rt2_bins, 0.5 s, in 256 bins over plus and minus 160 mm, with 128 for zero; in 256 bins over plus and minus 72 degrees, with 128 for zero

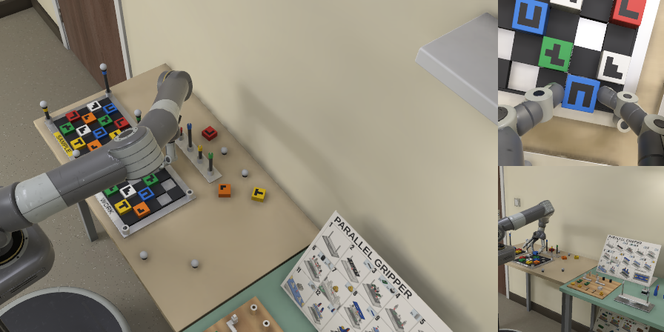R 583 96 62, -34 1 -94, -8 100 4, 37, tips 0 -31 176, 30 116 164, 0 29 178, -30 116 163. Base. Camera 18 -880 1476, 43 43 -79, 75 -66 5

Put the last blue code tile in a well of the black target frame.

0 129 127 116 138 135 128 219 128 128 128 128 128 128 128 128 128 128 128 128 128 128 128
